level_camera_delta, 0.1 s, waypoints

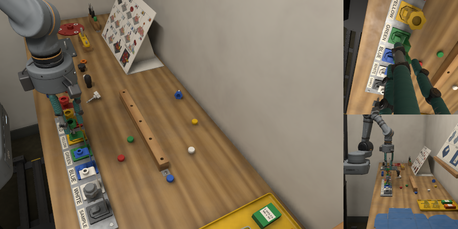R -267 515 500, 0 100 0, 0 0 100, 40. Base. Camera 672, 3 69 73, 100 -4 0

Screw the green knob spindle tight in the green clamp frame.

R501500501500489500500 B500500500
